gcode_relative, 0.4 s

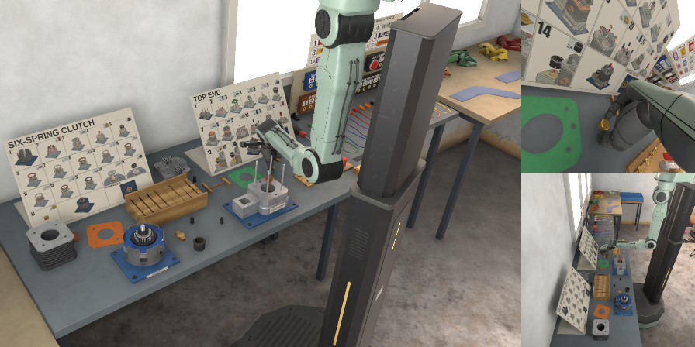R 398 -293 20, -14 -11 -98, 50 -87 3, 18, tips 18 29 149, 21 79 150, 8 52 90, -13 48 80. Base. Camera -424 1202 1178, 41 -71 -58, -84 -54 8

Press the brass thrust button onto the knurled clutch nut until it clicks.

G91 G1 X0.0 Y0.0 Z0.0 A0.0 B0.0 C0.0 S0.1
M100 (thumb) -0.2 2.9 -0.6
M100 (index) 0.1 -6.4 0.2
